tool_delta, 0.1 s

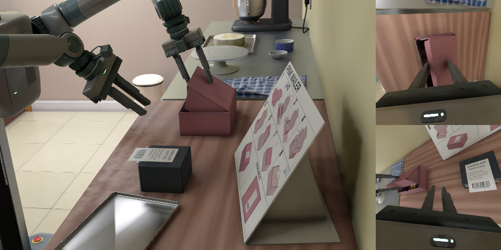R -150 459 1269, 64 72 27, -31 56 -77, 22. L 11 491 1555, 33 94 -5, 93 -34 -16, 58. Base. Camera 619, -2 38 93, 100 6 0

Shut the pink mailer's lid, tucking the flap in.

R506561452524492533500 L500487511497500500497 B500500500
